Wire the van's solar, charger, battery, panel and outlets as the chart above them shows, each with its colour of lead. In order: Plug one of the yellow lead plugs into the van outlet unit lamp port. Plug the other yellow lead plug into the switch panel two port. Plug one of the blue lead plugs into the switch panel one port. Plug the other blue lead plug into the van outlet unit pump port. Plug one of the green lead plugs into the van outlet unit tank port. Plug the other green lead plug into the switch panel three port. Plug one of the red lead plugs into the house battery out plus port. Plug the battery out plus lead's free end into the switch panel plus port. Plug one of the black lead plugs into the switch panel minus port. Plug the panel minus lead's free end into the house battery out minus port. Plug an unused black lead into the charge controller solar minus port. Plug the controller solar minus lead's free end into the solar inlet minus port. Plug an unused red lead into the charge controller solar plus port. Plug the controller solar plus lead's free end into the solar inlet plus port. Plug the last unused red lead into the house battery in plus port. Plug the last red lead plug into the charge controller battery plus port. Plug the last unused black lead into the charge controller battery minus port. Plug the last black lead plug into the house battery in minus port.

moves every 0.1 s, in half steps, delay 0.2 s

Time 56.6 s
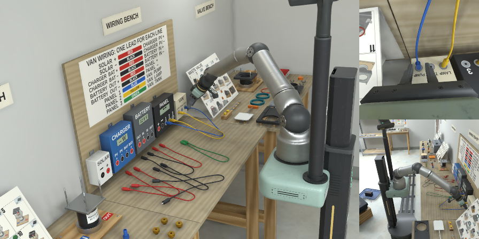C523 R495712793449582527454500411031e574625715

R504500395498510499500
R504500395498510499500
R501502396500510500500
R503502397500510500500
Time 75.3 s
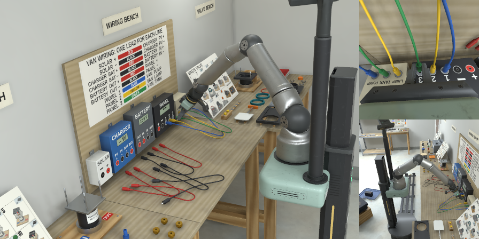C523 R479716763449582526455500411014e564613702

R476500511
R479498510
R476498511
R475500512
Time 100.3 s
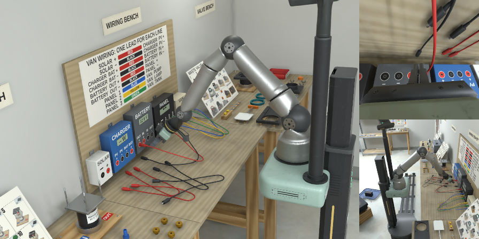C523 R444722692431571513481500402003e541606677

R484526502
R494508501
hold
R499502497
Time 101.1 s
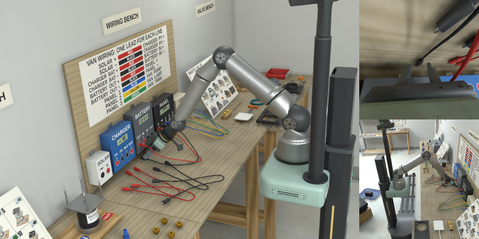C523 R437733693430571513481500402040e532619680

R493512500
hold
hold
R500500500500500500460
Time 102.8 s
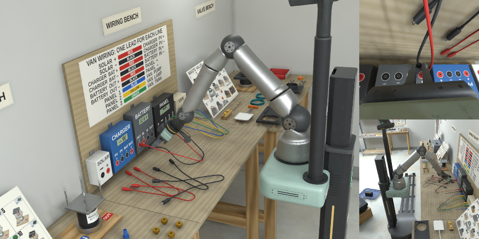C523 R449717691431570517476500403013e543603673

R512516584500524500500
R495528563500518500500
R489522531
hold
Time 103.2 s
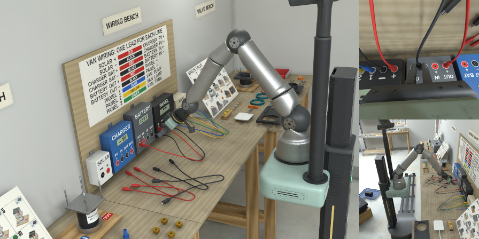C523 R456713709435570529458500409013e546600673

hold
R500500500
R499500502
R491498506
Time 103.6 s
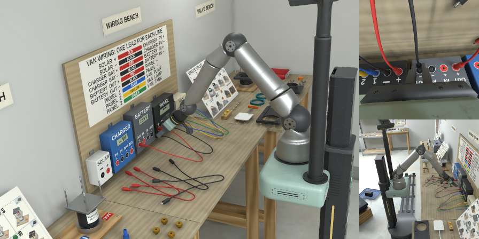C523 R455716713437570532455500411013e543603674

R482496510
R479498510
R479500510
R478500512
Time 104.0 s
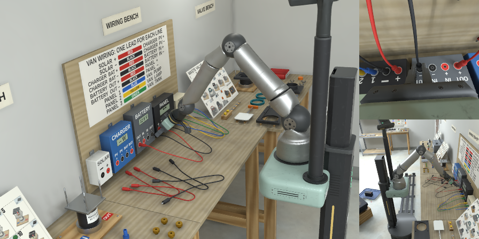C523 R452715715437570532455500411013e543604674

R475500512
R478500512
hold
hold
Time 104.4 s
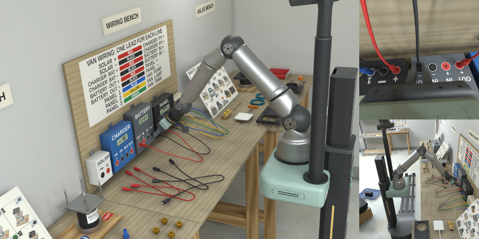C523 R450716715438572531455500411013e541605674

R491498506
R500500500
R503500499
hold
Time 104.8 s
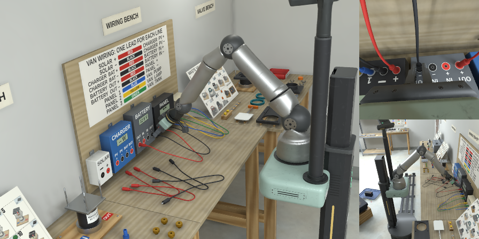C523 R450716715437571531455500411013e541605673

hold
R503500499500500500517
hold
hold
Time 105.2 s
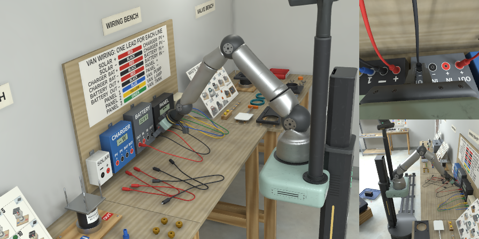C523 R450716715436570532455500411018e541605674

hold
R509488494
R525468483
R536460459499496497500
R534468429499492494500
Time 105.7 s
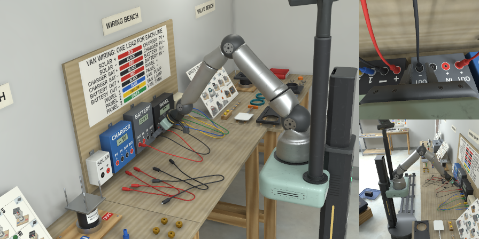C523 R452714714436570532455500411030e544602672

R527484408497490493500
R521496402497488493500
R518504399497488493500
R514506397498488492500
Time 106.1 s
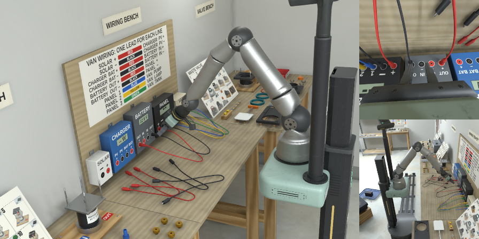C523 R458708701437572528460500409030e549595665

R516506396498488492500
R517506397497488493500
R516506398497488493500
R514506397497488493500
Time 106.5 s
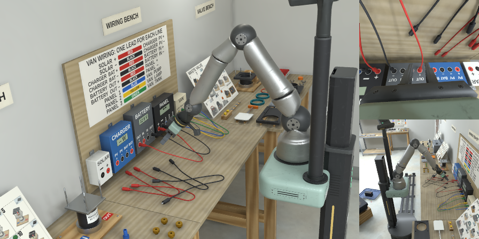C523 R462709678439576521468501405030e549591653

R516506396497488493500
R514504397499488494500
R513504406499490494500
R511504424499492494500
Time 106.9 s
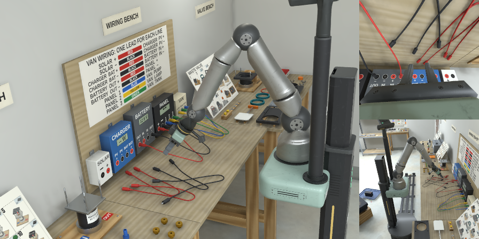C523 R465710655441579514477500403030e551589641

R508504451499494494500
R504502479
R501500496
hold
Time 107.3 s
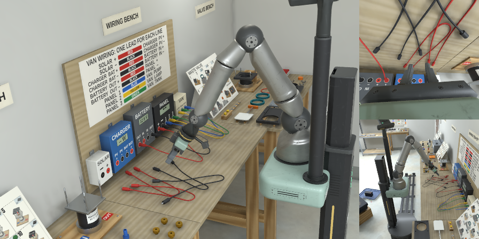C523 R468711638443582510484500401030e552588630

hold
R489520502500496500500
R475540505500494500500
R461558508500494500500
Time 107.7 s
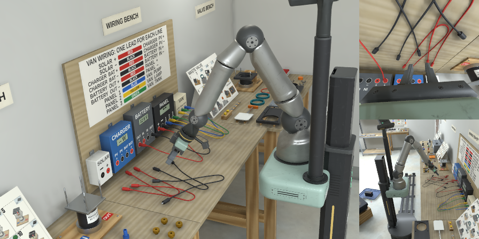C523 R468711638443582510484500401030e552588630

R457566508499492502500
R456568509499492502500
R458562509500494500500e442552538
R465548503e456544524
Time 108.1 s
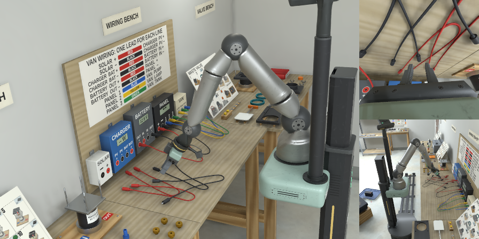C523 R458726640443582506490500401030e535599639

R473534501500498500490e467532510
R483516486
R493506474
R500506478
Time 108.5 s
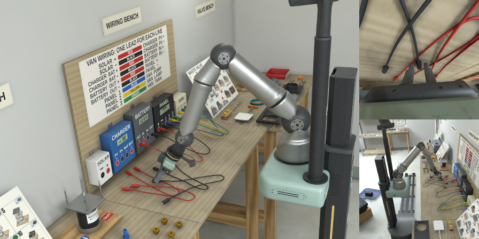C523 R452734640443582505492500400020e529606642

R500510493
hold
hold
R500502500500500500480
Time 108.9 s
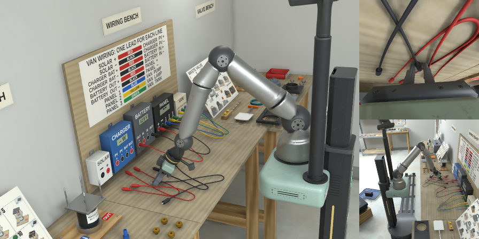C523 R452736637443582505492500400020e527607639

hold
hold
hold
hold
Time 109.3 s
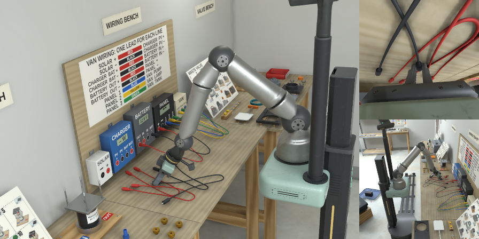C523 R452736637443582505492500400014e527607639

hold
R513474502500504500500
R518450505500508500500
R491440521500516500500
R453448539500524500500
R429458547500528500500
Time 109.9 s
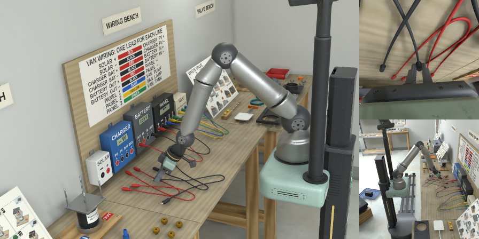C523 R454730637443582506489500401014e531603637

R419466547500528500500
R415474547500528500500
R416474548502526501500
R429480540502520501500
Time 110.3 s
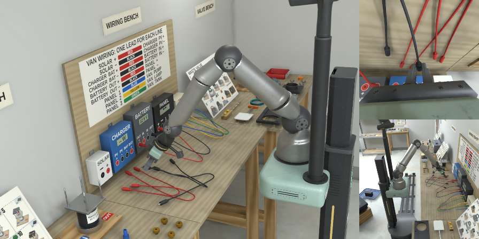C523 R441721647446582517470500405014e530604622

R446488532502512501500
R469496518502506501500
hold
hold
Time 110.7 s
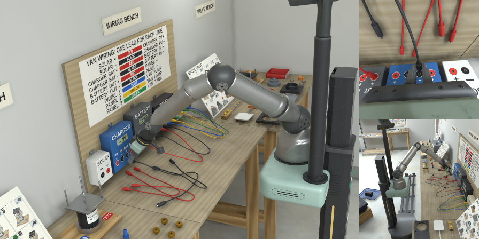C523 R425716655449582525456500410014e523617610

hold
hold
hold
hold
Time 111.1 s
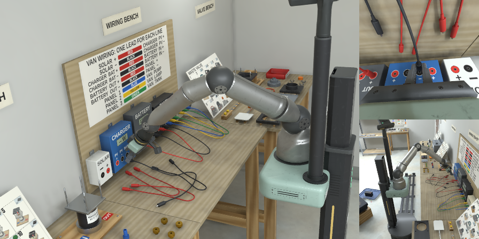C523 R424716656449582526455500410014e522618609

R491498506
R481496511
R477498514
R479500510
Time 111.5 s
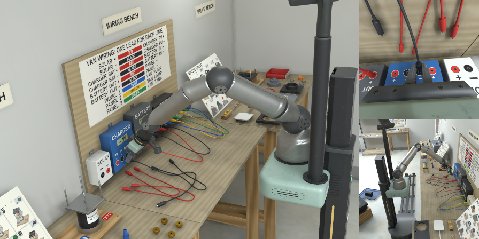C523 R423716656449582526455500410014e522618609

R478500512
R474500514
hold
hold
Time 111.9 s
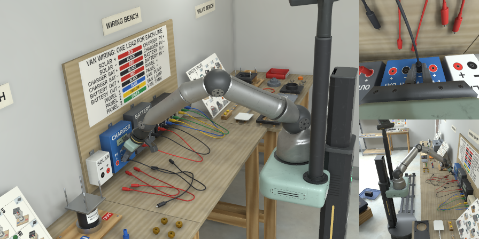C523 R419716658450583525455500410014e519621611

R490500505
R499500502
R500500500
hold
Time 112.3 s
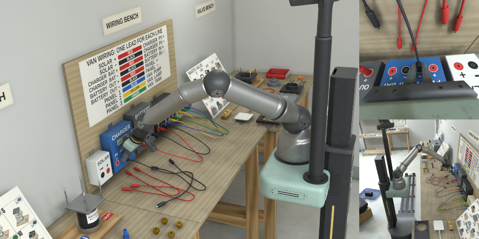C523 R419716658450583525455500410014e519621611

hold
R502500501500500500517
hold
hold
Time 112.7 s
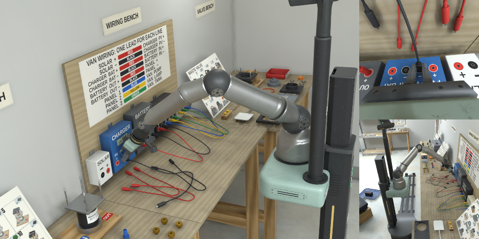C523 R419716658449582526455500410014e520621611

hold
R510490492500498500500
R528472483500494500500
R543466466500484500500
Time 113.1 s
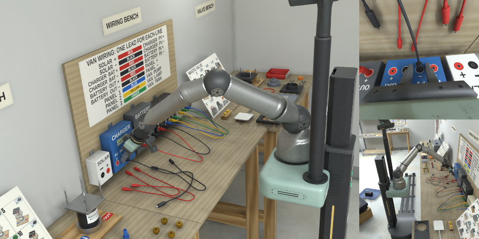C523 R420716658449582525456500410031e520621611

R553480451500474500500
R556494443500468500500
R558498440500466500500
R555500441500466500500
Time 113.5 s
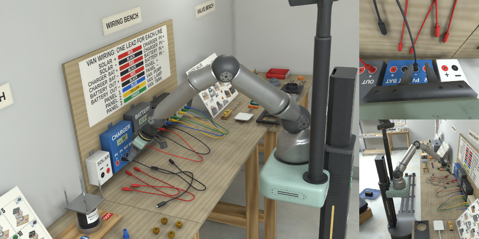C523 R430711650445582518469500405031e528609614

R555500441500464500500
R556500439500464500500
R556500439498466499500
R556502439498466499500
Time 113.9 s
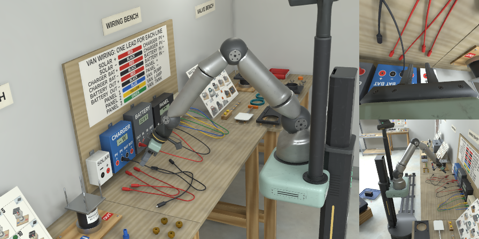C523 R442711637442582503495501400031e537598628

R557500442498464499500
R558500440500464500500
R556500439500466500500
R556502439498466499500
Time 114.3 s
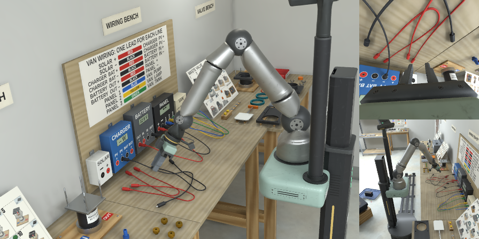C523 R455711624444582488522501402031e543593642

R558502440498464499500
R554502447498468499500
R544500455500474500500
R529500471500482500500
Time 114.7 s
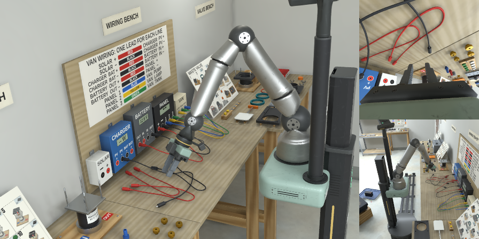C523 R469711609449582472549501413031e548592652

R513502487
hold
hold
hold
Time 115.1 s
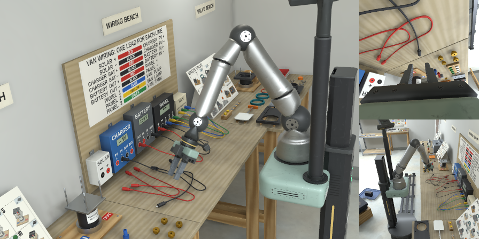C523 R473711605452582469555501417031e548592653

R488520492
R477544485
R465562480501498498500
R465570477e427558498
R463572476e431562500
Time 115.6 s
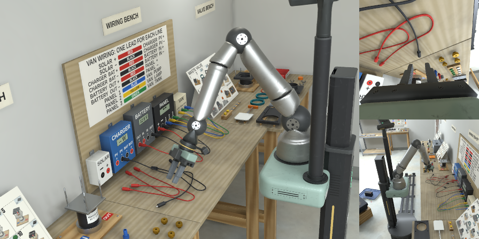C523 R470716603452582468556500417031e543595653

R466566478e439558494
R473550483e453546491
R480536487e468534494
R490520493e483518496
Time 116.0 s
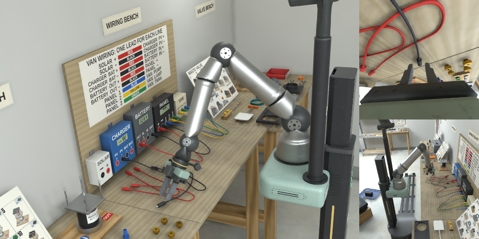C523 R462731598453582468556500417031e528608652

Re495506497
R498504499
hold
hold
